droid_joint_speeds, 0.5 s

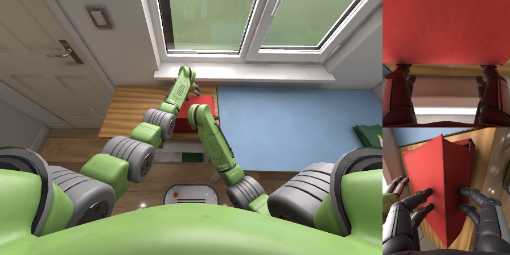R joints -30 -30 64 79 133 105 -5, 493 -32 135, 49 0 -87, -87 1 -49, 52, tips 18 -33 146, 18 35 146, -18 35 147, -18 -34 147. L joints -18 45 6 38 150 79 86, 735 23 71, 41 0 -91, 1 100 1, 126, tips 19 75 146, 18 -74 146, -18 -74 146, -18 74 147. Torso joints 711. Base. Head 0 62. Camera 97 0 778, 47 0 -88, 0 -100 0

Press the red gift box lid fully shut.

[0.04, 0.09, -0.01, -0.10, 0.03, 0.02, -0.04, 0.60, 0.000, -0.002, 0.002, 0.000, -0.002, 0.001, 0.000, 0.000, 0.000, 0.000, 0.000, 0.000, 0.00, 0.00, 0.00, 0.00, 0.00, 0.00, 0.00, 0.00, 0.000, 0.000, 0.000, 0.000, 0.000, 0.000, 0.000, 0.000, 0.000, 0.000, 0.000, 0.000, 0.000, 0.000, 0.000, 0.000, 0.00, 0.00]
